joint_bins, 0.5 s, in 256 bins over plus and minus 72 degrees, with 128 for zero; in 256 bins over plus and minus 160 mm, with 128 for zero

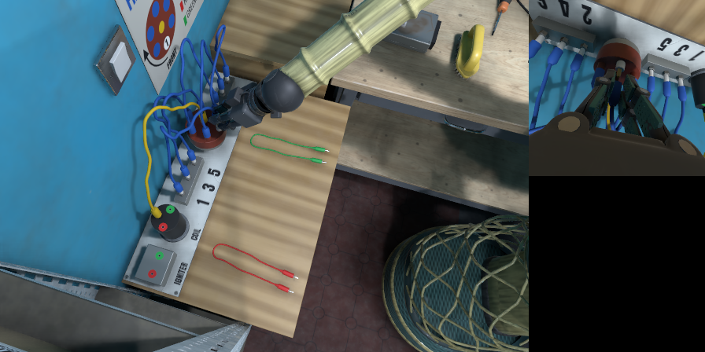R joints 126 22 30 88 -95 -33 77, 984 -221 160, 63 -8 -77, 14 99 0, 17. Torso joints 582. Camera 827 220 953, 4 -36 -93, -99 -15 2

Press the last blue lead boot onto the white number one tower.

125 127 126 128 123 131 134 0 128
